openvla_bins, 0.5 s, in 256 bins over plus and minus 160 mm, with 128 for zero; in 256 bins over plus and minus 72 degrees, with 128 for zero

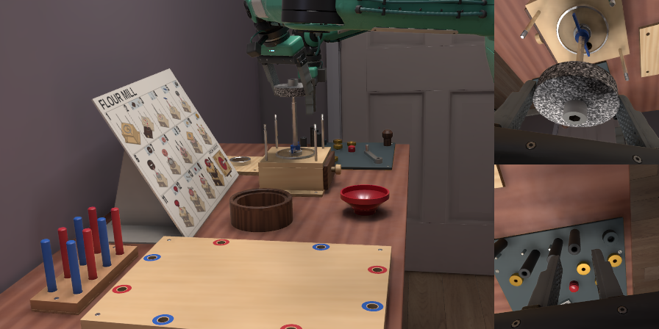R 180 -157 1789, 6 96 26, 25 -27 93, 34. L 103 -179 1464, 31 82 49, -71 -14 69, 88. Base. Camera 1253, -6 -96 -26

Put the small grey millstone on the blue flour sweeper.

128 128 128 128 128 128 78 128 138 130 128 128 128 181 128 128 128
